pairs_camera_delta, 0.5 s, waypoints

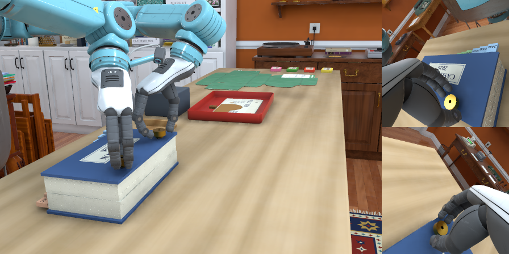R -108 44 646, 2 96 27, 11 27 -96, 32, tips 16 23 124, 24 70 125, 6 71 126. L -64 2 790, 2 96 27, 80 -18 57, 35, tips 15 -21 124, 23 -71 125, 6 -71 125. Base. Camera 309, -2 -96 -27

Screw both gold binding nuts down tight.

R: position x=-1 y=+0 z=+1 rotation rx=-0.5 ry=-21.0 rz=-5.9 grip=+1 thumb thumb_x=+0 thumb_y=+0 thumb_z=+0 index index_x=+0 index_y=+0 index_z=+0 middle middle_x=+0 middle_y=+0 middle_z=+0 | L: position x=+1 y=+0 z=+1 rotation rx=-0.4 ry=-20.9 rz=-6.0 grip=-2 thumb thumb_x=+0 thumb_y=-2 thumb_z=+1 index index_x=+0 index_y=+0 index_z=+0 middle middle_x=+0 middle_y=+0 middle_z=+0 | base forward=+0 left=+0 turn_left=+0.0
